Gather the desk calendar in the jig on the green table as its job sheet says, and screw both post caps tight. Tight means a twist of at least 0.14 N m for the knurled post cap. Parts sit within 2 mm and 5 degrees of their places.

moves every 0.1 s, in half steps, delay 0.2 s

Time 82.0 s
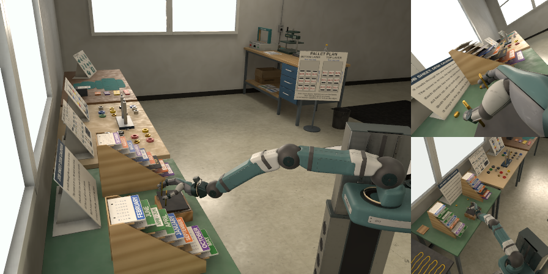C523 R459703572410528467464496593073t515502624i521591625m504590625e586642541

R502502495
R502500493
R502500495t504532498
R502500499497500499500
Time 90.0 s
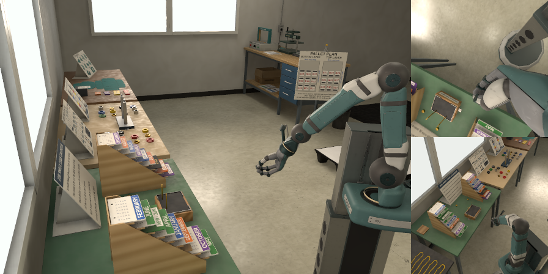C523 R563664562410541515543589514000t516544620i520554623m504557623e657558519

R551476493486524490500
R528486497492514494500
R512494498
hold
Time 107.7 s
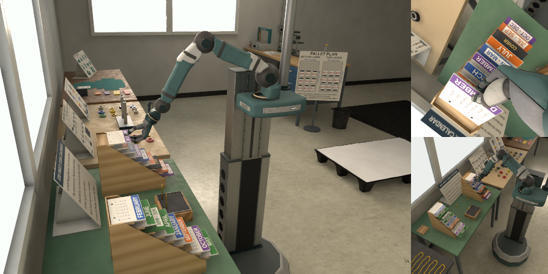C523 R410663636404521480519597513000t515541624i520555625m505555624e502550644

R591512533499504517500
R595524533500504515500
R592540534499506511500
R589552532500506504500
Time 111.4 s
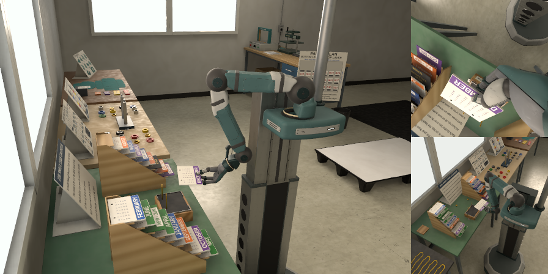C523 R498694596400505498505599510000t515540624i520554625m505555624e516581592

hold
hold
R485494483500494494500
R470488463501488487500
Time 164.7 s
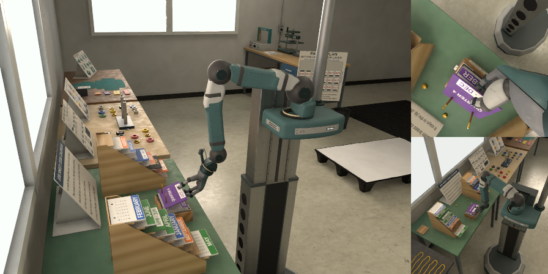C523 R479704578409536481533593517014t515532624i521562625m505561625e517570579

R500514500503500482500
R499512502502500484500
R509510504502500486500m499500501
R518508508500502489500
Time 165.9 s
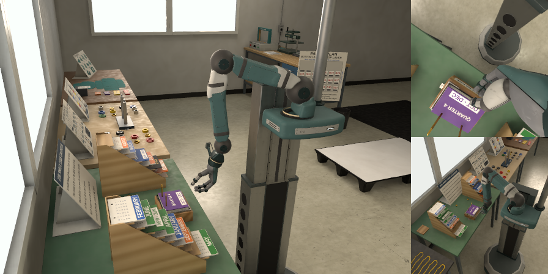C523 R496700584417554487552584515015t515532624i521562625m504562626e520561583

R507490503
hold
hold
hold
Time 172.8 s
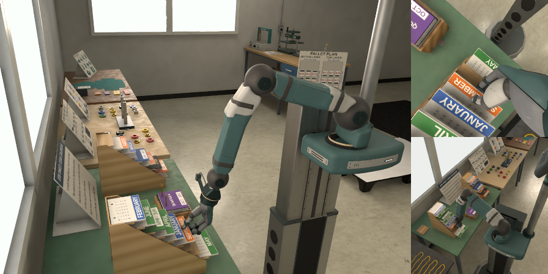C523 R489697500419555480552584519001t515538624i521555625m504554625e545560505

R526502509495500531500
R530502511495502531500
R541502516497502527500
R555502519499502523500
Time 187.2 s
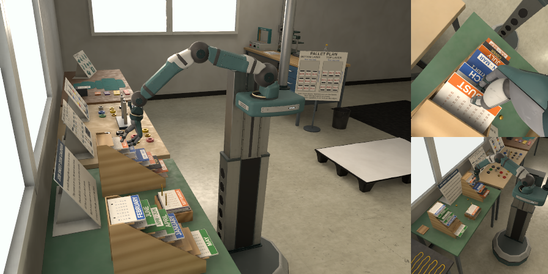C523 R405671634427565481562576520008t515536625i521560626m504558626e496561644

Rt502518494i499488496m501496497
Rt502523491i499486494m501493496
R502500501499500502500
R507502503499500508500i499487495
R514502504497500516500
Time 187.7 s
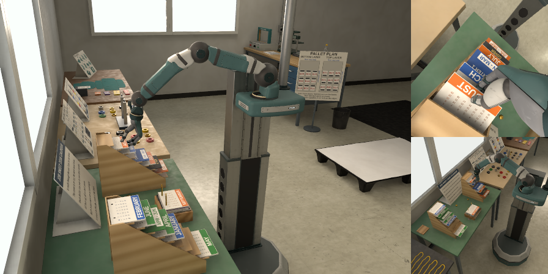C523 R404671634426565481562576520004t515538624i521556625m504556625e496561644

R519500506496500524500
R521500507497500527500
R522502510496500529500
R524502510496502529500
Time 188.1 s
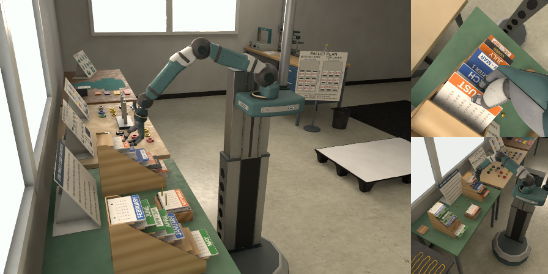C523 R406671635421557481554582519002t515539624i521556625m505555625e498556645

R526502509496502529500
R526500509496500529500
R534502512497500527500
R541502516496502524500
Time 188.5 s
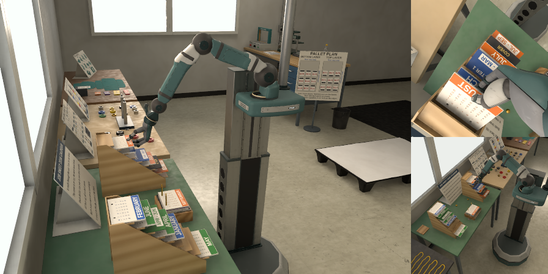C523 R411670637409535480533593515000t515540624i521555625m505555624e500552645

R555502519498502521500
R567502522499502517500
R578504527497504516500
R587510531497506516500
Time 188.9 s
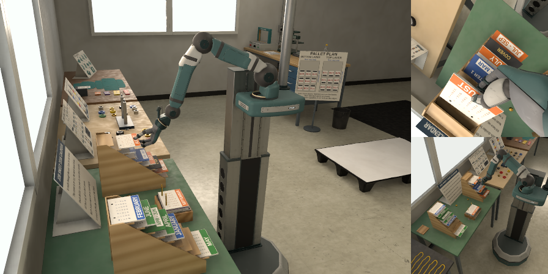C523 R420670640404518480515598513000t515540624i521554625m505555624e500551646

R589522532498504514500
R586536533500504509500
R584548532500506504500
R581552529499506502500
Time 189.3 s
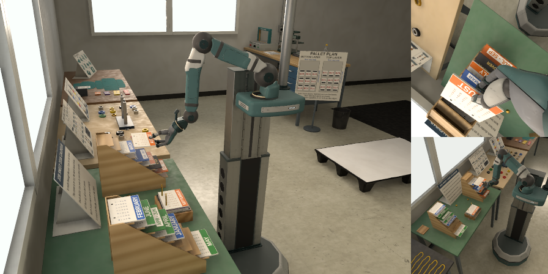C523 R439672646402507483505599512000t515540624i521554625m505555624e499552649

R581554529499506502500
R581554529500506500500
R580554531500506500500
R577552529500508500500
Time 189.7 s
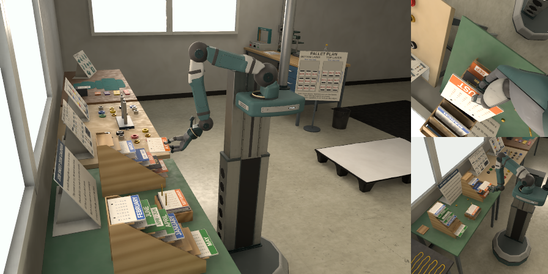C523 R454681652401505487503599512000t515540624i521554625m505555624e494565652

R564542523500506500500
R546530515500504500500
R525516509
R507506503500502500500
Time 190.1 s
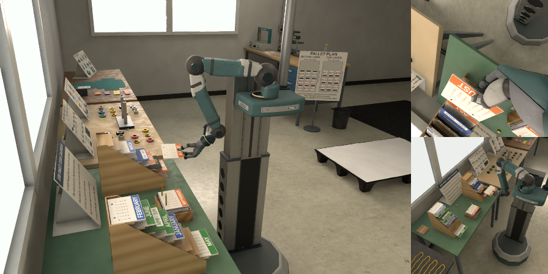C523 R473694659400505492504599511000t515540624i521554625m505555624e491580656

hold
hold
Rt503519492m500495499
B506500500
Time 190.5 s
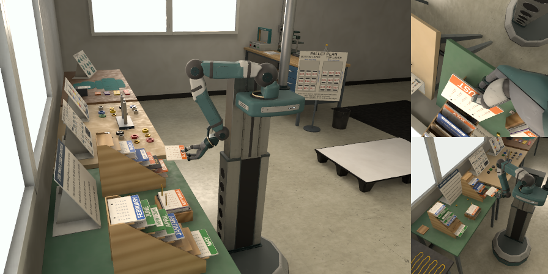C523 R476696660400505493504599511000t515540624i521554625m505555624e491584657

B517500500
B529500500
R502498494 B540500500
B550500501
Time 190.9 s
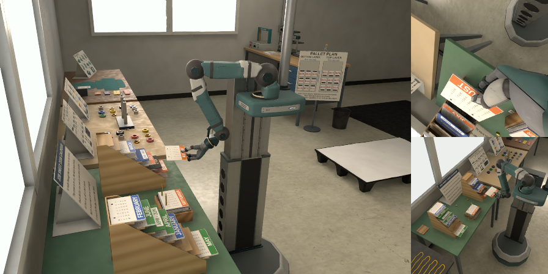C523 R477696658400505493504599511000t515540624i521554625m505554625e492584654

B557500501
B561500501
B564500500
B564500500
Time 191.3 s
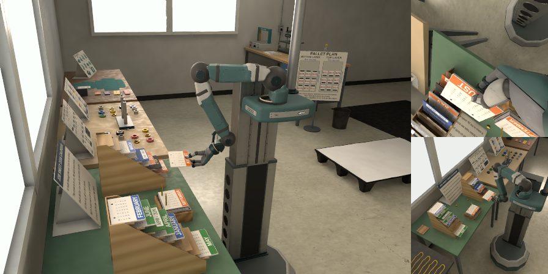C523 R484696638400505493504599511000t515540624i521554625m505554625e499584634

B562500500
B557500501
B550500501
B541500500
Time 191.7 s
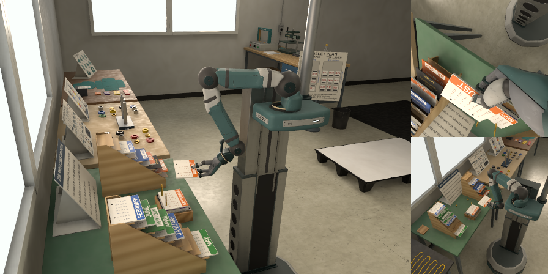C523 R493696611400505493504599511000t515540624i521554625m505554625e508584608

B530500500
B519500500
hold
hold
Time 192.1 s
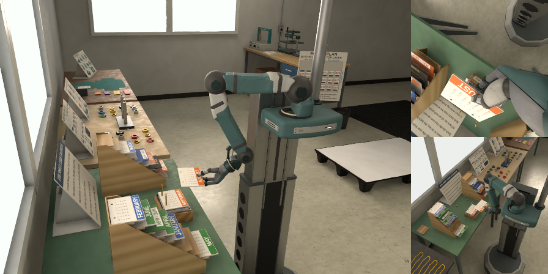C523 R499696593400505493504599512000t515540624i521554625m505554625e514584591

hold
hold
hold
R482492486501496494500
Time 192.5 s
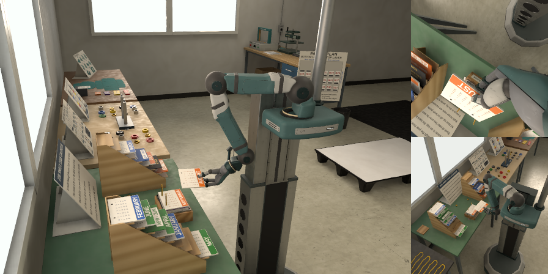C523 R500696592400505493504599511000t515540624i521554625m505554625e515584589

R462486472501490487500
R449480458503488484500
R442480453502486481500
R442484457502488481500
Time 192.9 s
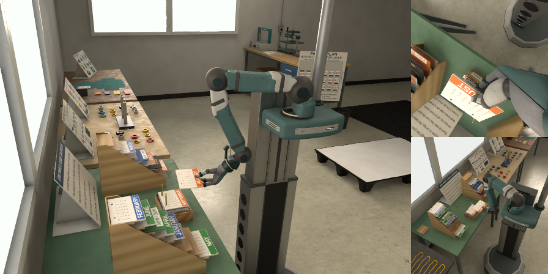C523 R497695590401508491507599512000t515540624i521554625m505554625e515578587

R447492466502492486500
R455500478500494489500i500491496m500495497
R467506486501496492500
R482504492
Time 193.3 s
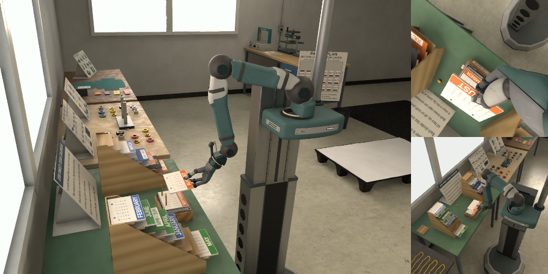C523 R484692580404522482519597515000t515540624i521554625m505554625e518565581

hold
hold
hold
hold
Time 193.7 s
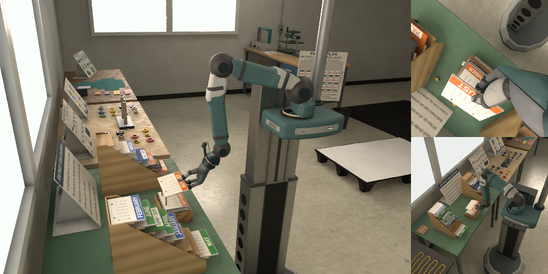C523 R479693578405525481523596516000t515540624i522554624m504555624e519564580

R500502500498502499500
R500506500
R500510500498502499500
R502512501498502499500
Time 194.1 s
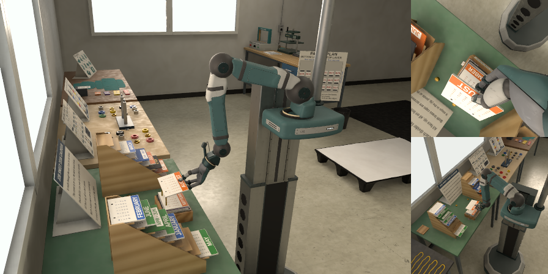C523 R479693578405526481523596515000t515540624i522554624m504555624e519564580

R502514501
R500514500
R500514500
R500514500
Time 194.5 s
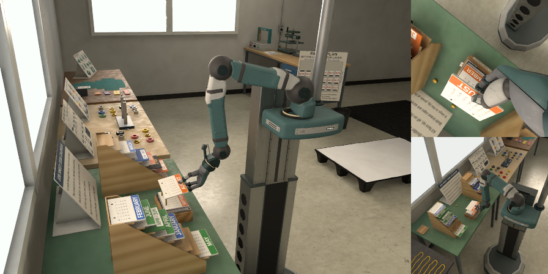C523 R479696578405526482524596514000t515540624i522554624m504555624e518566579

R500508500
hold
hold
R500504500501500498500t502510496i499496498m500497499
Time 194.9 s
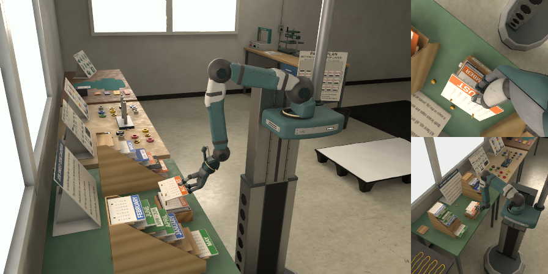C523 R479698578405526482524596514000t515540624i522554624m504555624e517569579

R500508500t500501500i500499500m500499500
R500510500500500496500t500498500i500502500m500502500
R500510500501500492500t500496500i501504500m500504500
R500510500501500487500i500504500m500505500
R500512500503500484500t500497500m500503500
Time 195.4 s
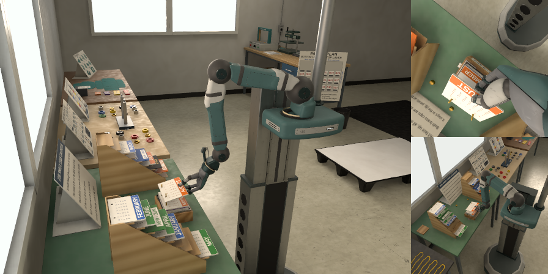C523 R479700578406528482525596514002t515538624i522555625m504555625e517570579

R498512499501500483500
R497512501502500481500
R499512502502500481500
R499512502502500481500
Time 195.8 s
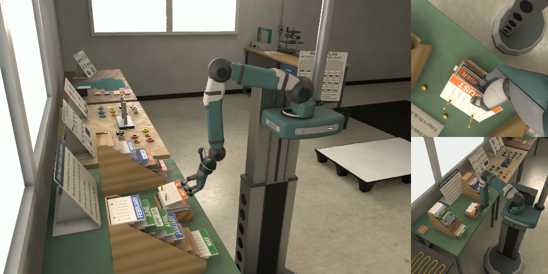C523 R479703578409538482536592515010t515535624i522559625m504560625e518568579

R505512502501500483500
R511510505502500486500
R521508507
R530502511500502496500
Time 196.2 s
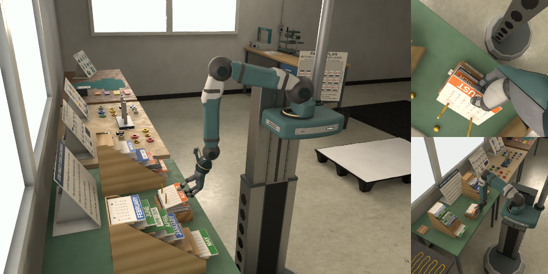C523 R480706579415550483548586516010t515535624i522559625m504560625e518567580

R549488517499504497500
R562472523500506500500t500499500i500499500
R560456522499506502500t500498500i500501500m500501500
R551450518499504502500
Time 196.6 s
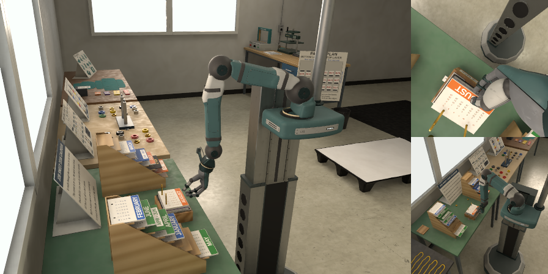C523 R487706581417554485552584516010t515535624i522559625m504560625e518565581

R536460513i499502500
R521476507499502502500i499501501
R509490504m500501501
hold
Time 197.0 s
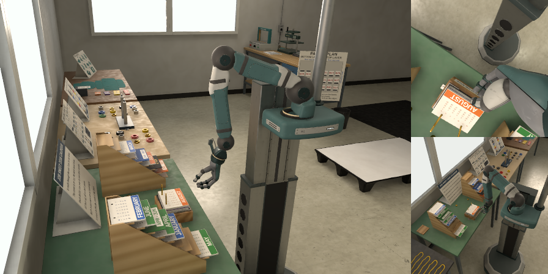C523 R497698585416553487552584514013t515533624i522560625m504561625e521557584

hold
hold
hold
Ri500501500 B497500500
B489500500
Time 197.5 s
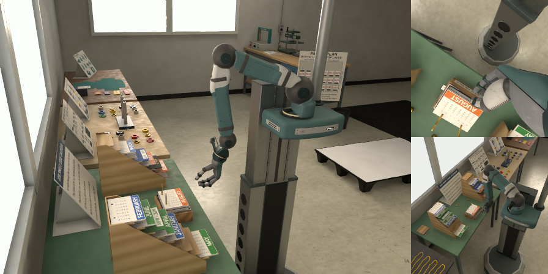C523 R499695586416553488551585514014t515533624i521561626m504562626e521556584

B478500500
R498500504 B467500500
B457500500
B448500500
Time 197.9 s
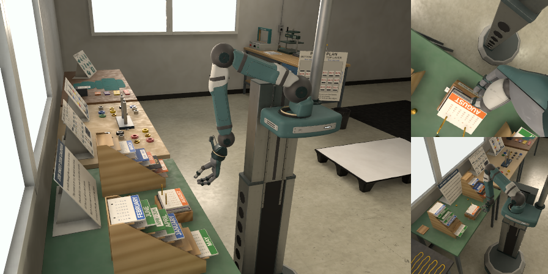C523 R497695592416553488551585514014t515533624i521562626m504562626e520556589

B442500500
B437500500
B435500500
B435500499
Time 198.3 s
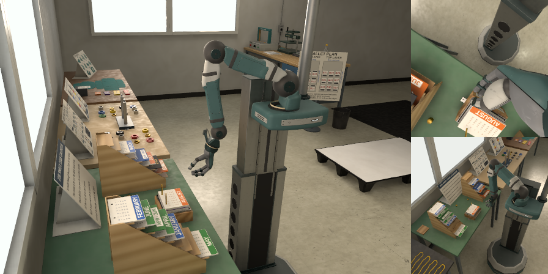C523 R489695614416553488551585514014t515533624i521562626m504562626e512556609

B438500499
B443500500
B449500500
B457500500
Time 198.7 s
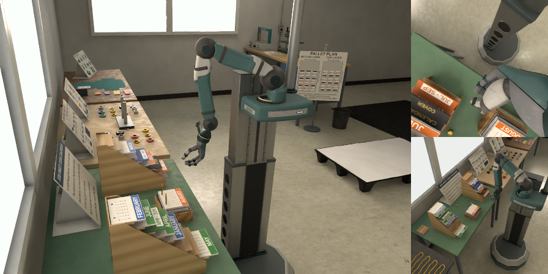C523 R480695640416553488551585513014t515533624i521562626m504562626e503556635

B467500500
B479500500
B490500500
hold
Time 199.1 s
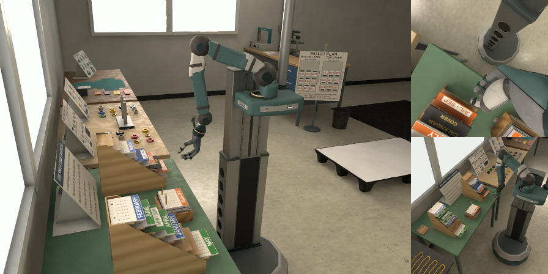C523 R474695656416553488551585513014t515533624i521562626m504562626e497556653

hold
hold
hold
R475498493501498498500
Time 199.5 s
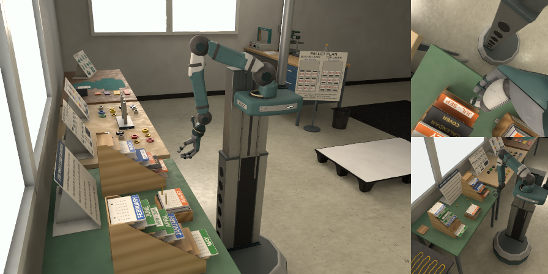C523 R474695657416553488551585514014t515533624i521562626m504562626e496556656

R450494485500496496500
R430492480501496494500
R420492478500496491500
R419496476500496489500
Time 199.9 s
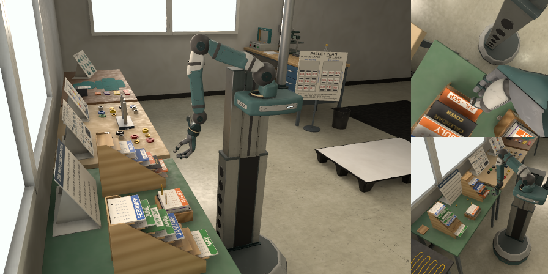C523 R466695655417554486553584515014t515533624i521562626m504562626e496554655

R425498476501496487500
R435502478501496487500
R447504481500496489500
R464504488501498492500
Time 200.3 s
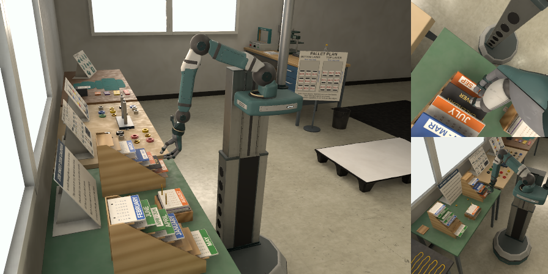C523 R449694650423561484559579517014t515533624i521562626m504562626e497554652

R477502492501498494500
R491502496
R498500499500500500500
R500500500
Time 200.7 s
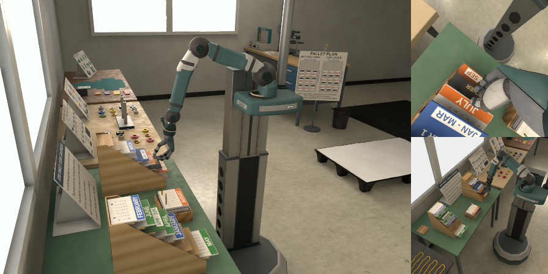C523 R443695648426566484563575518014t515533624i521562626m504562626e496557651

hold
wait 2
R488504497
R477508492
R474506491
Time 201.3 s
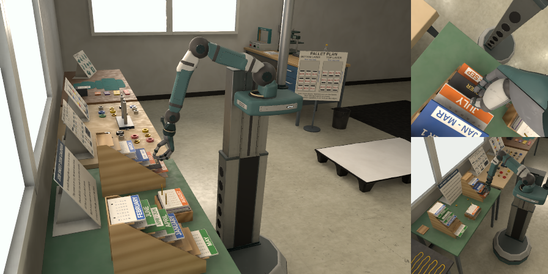C523 R442695648426566484563575518014t515533624i521562626m504562626e496557651

R475504491500498500500
R479502493
R481500494
R489498495
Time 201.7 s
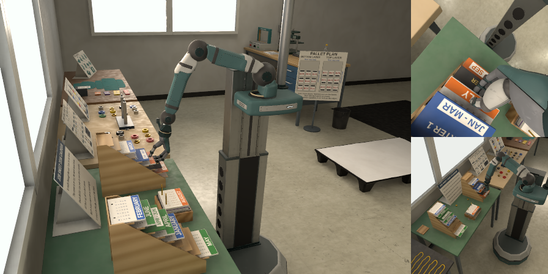C523 R437697646427566483563575519014t515533624i521562626m504562626e494560650

hold
hold
hold
Rt500503501i500494500m500494500
hold
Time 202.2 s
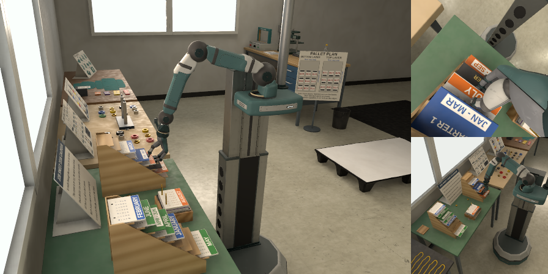C523 R435697645427566483563575519014t515533624i521562626m504562626e494561650

Rt500504500i500493499m500494499
R500500500t500501499i500498499m500494499
Rt500501499m500494499
Rt500507498i500496499m500499499
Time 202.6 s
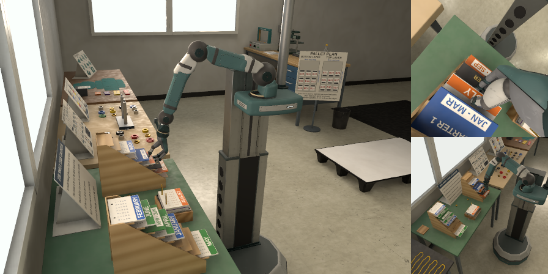C523 R435697645427566483563575519007t515534625i521557626m504556626e494561650

Rt501515495i499491497m500498498
Rt502522492i499487495m500496497
R504500502499500506500t502522492i499486495m500494497
R512502503497500516500i499487495
R519502506499500523500t502520493
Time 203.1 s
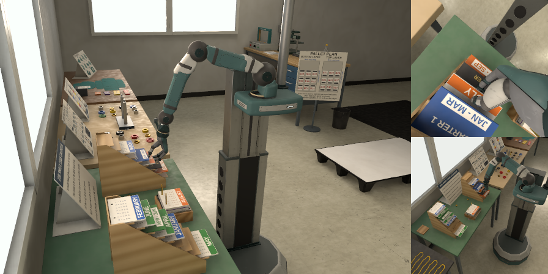C523 R434697645426565483562576519003t515537624i521555625m504555625e494561650

R521502507497500527500m501494497
R523502508498500530500
R525502509497500531500
R526502509497502531500
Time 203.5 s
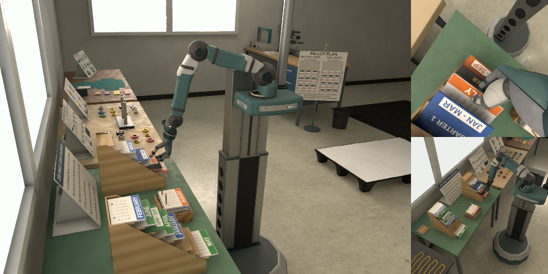C523 R437696646417552482550585517001t515538624i521554625m504554625e494561650

R526502509497502531500
R534502513496502529500
R548502519498504525500
R562502523499504523500
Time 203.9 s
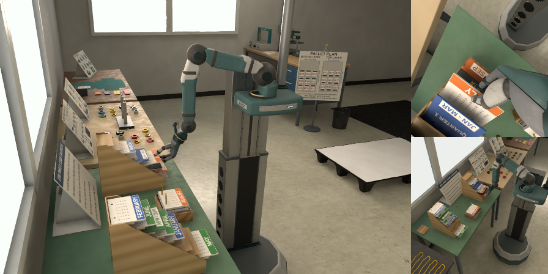C523 R443696648406528481526596514000t515539624i521554625m505553624e493565651

R574502526498504521500
R586504529498506519500
R597504533499508517500
R590502533498508514500
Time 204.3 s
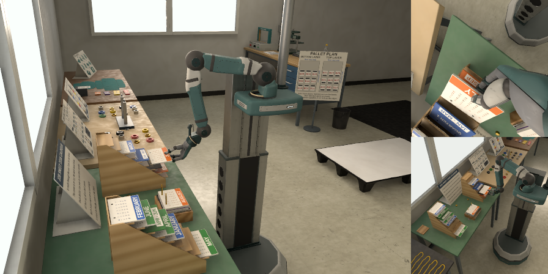C523 R457696653402513484511599512000t515539624i521553625m505553624e491573653

R574500526500506509500
R547500516501504503500
R518500508
hold
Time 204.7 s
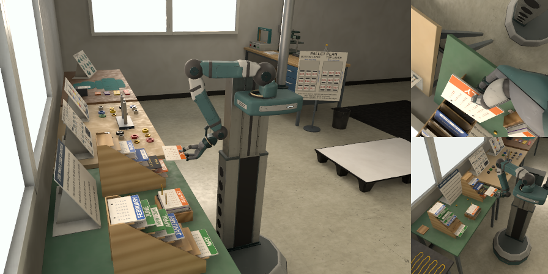C523 R475696659401505489504599512000t515539624i521553625m505553624e489584657

R500500500
R500500500499500502500
hold
R500500500
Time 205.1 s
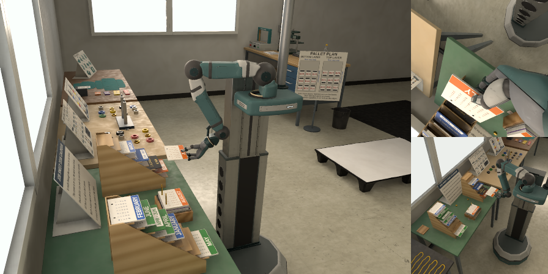C523 R476696660401505489504599512000t515539624i521553625m505553624e489585658

B502500500
B510500500
B522500500
B533500500
